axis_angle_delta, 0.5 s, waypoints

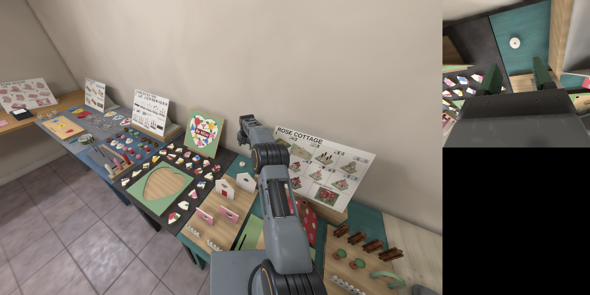R 707 -15 181, 18 -11 -98, -57 -82 -1, 58. Base. Camera 27 163 766, 75 -3 -66, -4 -100 0

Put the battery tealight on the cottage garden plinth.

position: -0.2 0.2 0.2; rotation: 0.05 0.19 0.98 0.5
base: 1.4 0.0 -2.2
